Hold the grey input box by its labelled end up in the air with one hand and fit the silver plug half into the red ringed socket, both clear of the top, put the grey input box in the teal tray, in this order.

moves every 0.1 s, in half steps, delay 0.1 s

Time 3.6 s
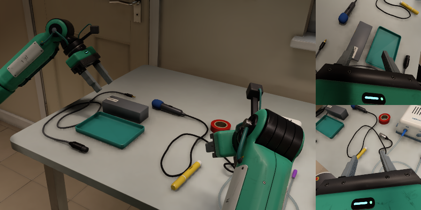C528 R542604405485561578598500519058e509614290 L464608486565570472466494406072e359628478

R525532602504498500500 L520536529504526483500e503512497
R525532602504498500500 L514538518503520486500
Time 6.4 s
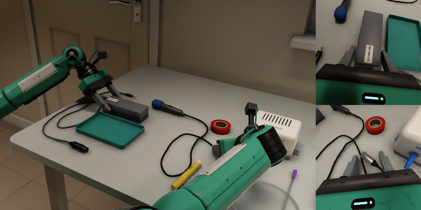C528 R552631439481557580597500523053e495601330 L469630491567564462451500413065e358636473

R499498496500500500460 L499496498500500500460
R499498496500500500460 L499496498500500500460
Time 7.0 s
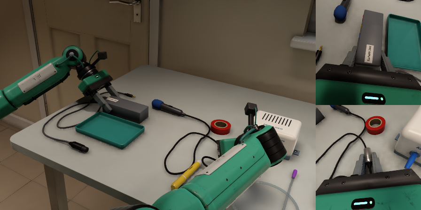C528 R552631439481558580597500523019e495600330 L469629491567564462451500413055e358636473

R496498495500500500491
hold
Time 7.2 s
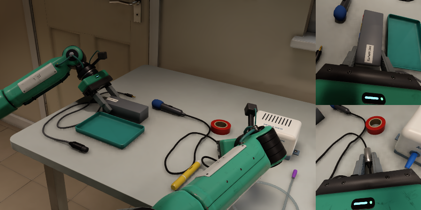C528 R552631439481557580597500523018e495600330 L469629491567564462451499413055e358636474

R497494497
R497486497 L499486498
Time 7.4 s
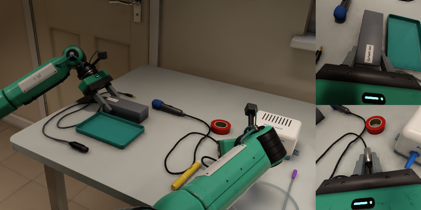C528 R552631439481557580597500523018e495600330 L469629491567564462451499413055e358636474

R496474495 L499474498
R493458494 L500458496501502497500
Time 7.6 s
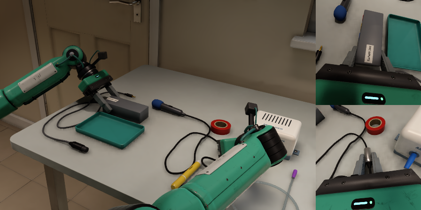C528 R552629439481557580597500523018e495599330 L469628491566565462451499413055e358635474

R490446491503500501500 L503450490
R478438487508498503500 L514448480501504497500
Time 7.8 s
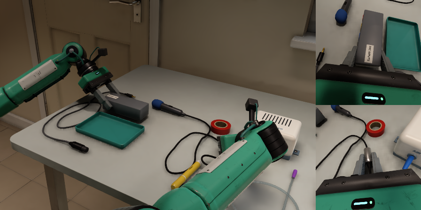C528 R551625439481557580597500523018e497600328 L470624491566564462451500413055e359633476

R463434482511496506500 L527452466501508497500
R444434472516492509500e516560447 L542462449502514495500
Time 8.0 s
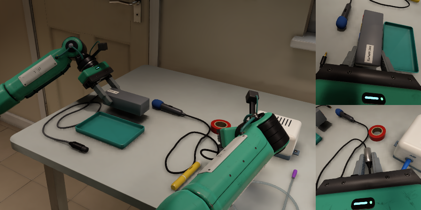C528 R549619438480555581597501524018e499604322 L471619488566564461449500414055e361630478

R425434467521490511500 L554472436502518495500
R414436467524490512500 L562476427504520494500
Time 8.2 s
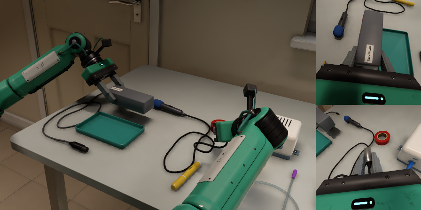C528 R543612435476549584596502526018e501612316 L476616483565564458444502417055e365626481

R409436475525488514500 L564476422504520494500e535436536
R402444495523488515500 L565476414504520494500
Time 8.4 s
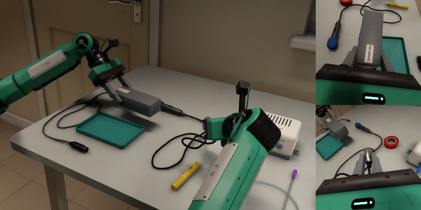C528 R534606432471541586595504530018e501618311 L483614475562564455439504421055e368620485

R402456512522488513500 L564478415502518495500
R419468519519490510500 L550482429502514495500
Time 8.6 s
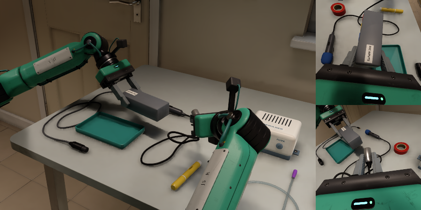C528 R524601432466533588594506534018e499623311 L490612466560564452433506426055e372610489

R441476514514494508500 L535486448500512496500
R451480513510494505500 L528486457500510496500e514400518
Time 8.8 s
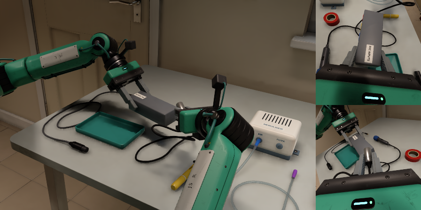C528 R516598434462526589592507537018e497626312 L495611460558564450430508429055e375602492

R453482512510496505500 L525486460500508496500e512344515
R450480511511496506500e481520516 L525486460501508497500e520314503
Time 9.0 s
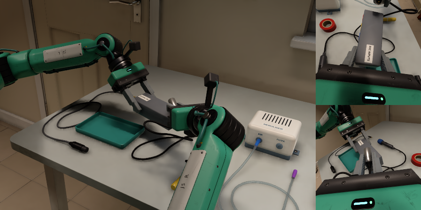C528 R511596436460523589592507539018e495627313 L498609456557563448428509431055e376588493

R452482508510496505500e489518515 L526490458501508497500
R472492505506496504500e497512508 L519494478501504497500
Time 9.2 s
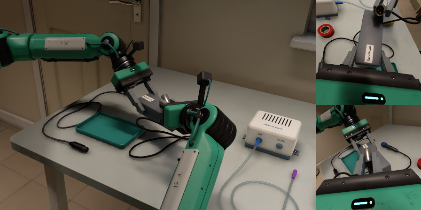C528 R506595437459519589591507541018e493630314 L501609452556564446426509434055e379570493

R488490502
hold
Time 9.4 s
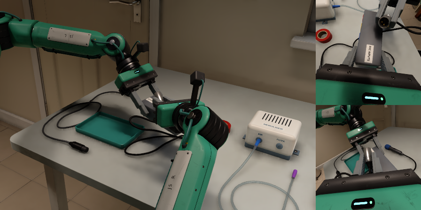C528 R504594437457517589590508542018e493630314 L503608449555564446425510435055e381567492

L497494499
hold
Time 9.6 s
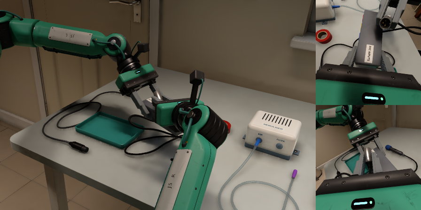C528 R504594438457517589590508542018e493630314 L503608450555563446425510435055e381567492

R500498494
R498498490497496499500 L492494495504504500500
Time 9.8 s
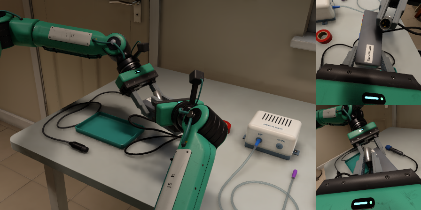C528 R504594438457517589590508542018e493630314 L503608450555563446425510435055e381567492

R499496486492492497500 L487488494511510500500
R498494477488488496500 L481482490517516500500
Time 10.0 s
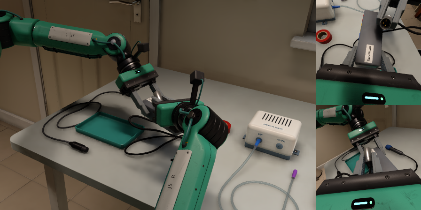C528 R504594437456518588590508544018e494628314 L503608449554565446423511437055e381566492

R499494470485484495500 L477480490522522500500
R498496468483482496500 L473480487525524503500
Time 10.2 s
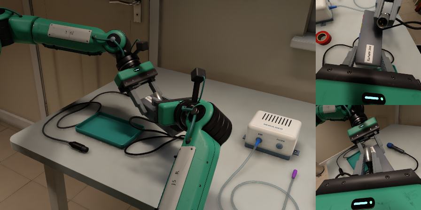C528 R504594434452523585588509547018e496625313 L501606449550569448420515443055e381563492

R498494467481480495500 L472478487527526502500
R499496464481478495500 L472476487527526502500
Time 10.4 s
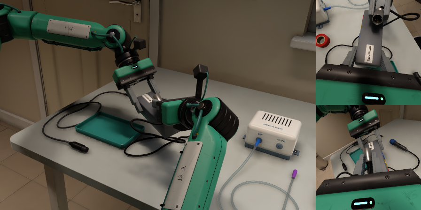C528 R504593431447529580585511552018e498621313 L498605447545574450415519452055e382558491

R499494464481478495500 L472476489527526502500
R499494464481480495500 L472476489527526502500
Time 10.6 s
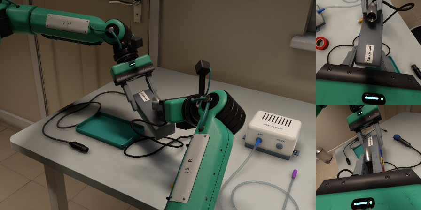C528 R504593428442535573580513558018e500616313 L496602446539579454410522462055e383554489

R498494467480480493500 L472476489527526502500
R496500467480480493500 L474474489527526502500
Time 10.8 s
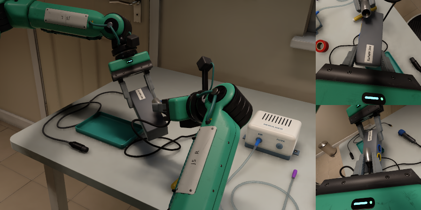C528 R504593424438542566577516562018e502612314 L493600446534584459407525473055e383550488

R493504471481478495500 L476474488529528504500
R490508474481478495500e504456516 L475476486529528504500
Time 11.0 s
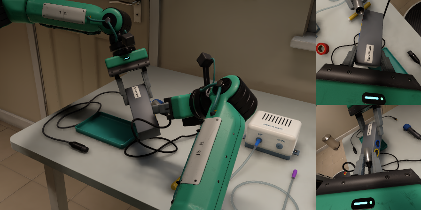C528 R504593421434548558572518567018e502608315 L490598445530588464405526484055e384545486

R488510479481480495500e506450515 L475476486527526504500
R486514482480480493500e504446511 L477474485525526503500
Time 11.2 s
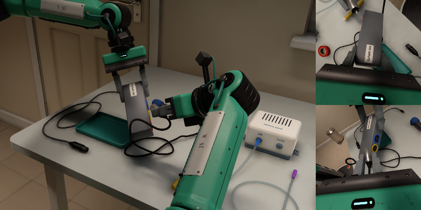C528 R503594419431552549567522571018e503603316 L488596443525592472403526497055e385541484

R485516482481480495500e501448514 L479474485527526502500
R485518482481480495500e498450518 L481474484527526502500
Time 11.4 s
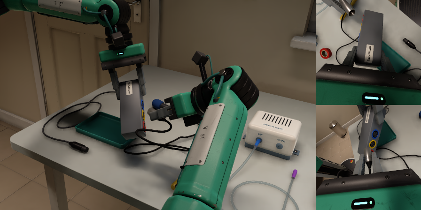C528 R501596418429557541563526574018e503598317 L486594442522595478403524508055e386536482

R485518484481480495500e493452520 L481474484527526502500
R485518484483478494500e489454528 L481472484527526502500
